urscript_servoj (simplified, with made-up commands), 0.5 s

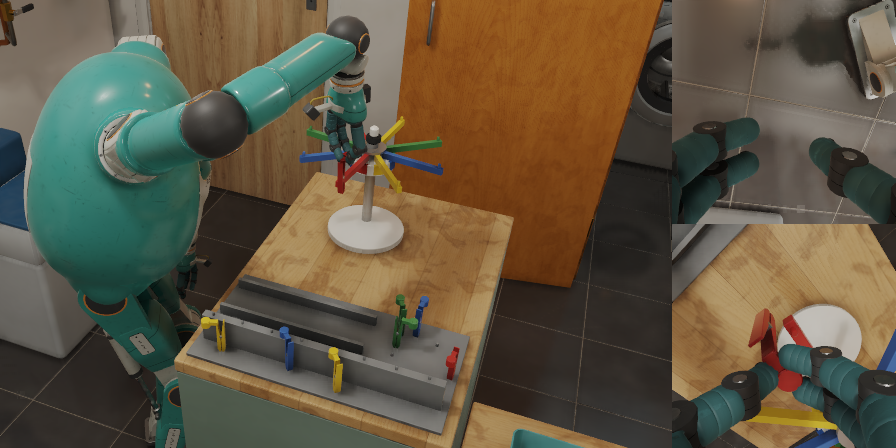R joints 145 87 -108 108 -55 89 114, 405 -269 1177, 8 10 -99, -36 93 7, 2, tips 0 -11 144, 12 5 145, -12 12 146. L joints 17 39 -88 58 -148 18 -47, 67 331 372, -7 -6 -100, -36 -93 8, 30, tips 0 24 146, 12 -23 147, -12 -23 147. Torso joints 468. Base. Camera 132 -1375 1829, 19 79 -58, 98 -20 5
right: servoj([2.5256, 1.5261, -1.8832, 1.8785, -0.9685, 1.5493, 1.9858])
right: rq_move(251)
right: set_thumb([0.000, -0.011, 0.144])
right: set_index([0.012, 0.005, 0.145])
right: set_middle([-0.012, 0.012, 0.146])
left: servoj([0.2994, 0.6812, -1.5438, 1.0124, -2.5901, 0.3149, -0.8266])
left: rq_move(195)
left: set_thumb([0.000, 0.024, 0.146])
left: set_index([0.012, -0.023, 0.147])
left: set_middle([-0.012, -0.023, 0.147])
set_torso([0.468])
set_base([0.000, 0.000, 0.0000])

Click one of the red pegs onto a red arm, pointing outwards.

right: servoj([2.5101, 1.5042, -1.8999, 1.9233, -0.9715, 1.5392, 2.0903])
right: rq_move(255)
right: set_thumb([0.000, 0.009, 0.135])
right: set_index([0.012, -0.009, 0.138])
right: set_middle([-0.012, -0.006, 0.138])
left: servoj([0.2985, 0.6814, -1.5424, 1.0135, -2.5922, 0.3165, -0.8257])
left: rq_move(193)
